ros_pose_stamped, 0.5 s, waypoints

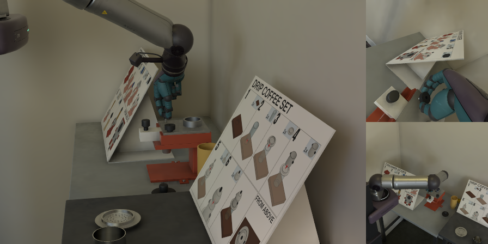R 532 -63 119, 7 2 -100, -24 97 0, 19, tips 13 28 124, 24 61 124, 7 63 125, -10 43 56, -22 42 51. Base. Camera 475 -1520 509, 7 96 -28, 100 -7 -1
pose: {position: {x: 0.5317, y: -0.0635, z: 0.1192}, orientation: {x: -0.123, y: 0.992, z: 0.005, w: 0.037}}
gripper: {position: 0.0186}
thumb: {thumb_x: 0.0132, thumb_y: 0.0285, thumb_z: 0.1240}
index: {index_x: 0.0236, index_y: 0.0612, index_z: 0.1244}
middle: {middle_x: 0.0068, middle_y: 0.0631, middle_z: 0.1252}
ring: {ring_x: -0.0099, ring_y: 0.0433, ring_z: 0.0556}
little: {little_x: -0.0217, little_y: 0.0417, little_z: 0.0509}
base: {forward: 0.0000, left: 0.0000, turn_left: 0.000}

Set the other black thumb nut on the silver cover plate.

pose: {position: {x: 0.5307, y: -0.0640, z: 0.1130}, orientation: {x: 0.218, y: 0.975, z: -0.005, w: 0.035}}
gripper: {position: 0.0027}
thumb: {thumb_x: 0.0186, thumb_y: 0.0634, thumb_z: 0.1088}
index: {index_x: 0.0216, index_y: 0.0483, index_z: 0.1194}
middle: {middle_x: 0.0049, middle_y: 0.0435, middle_z: 0.1152}
ring: {ring_x: -0.0103, ring_y: 0.0428, ring_z: 0.0557}
little: {little_x: -0.0211, little_y: 0.0409, little_z: 0.0516}
base: {forward: 0.0000, left: 0.0006, turn_left: 0.000}
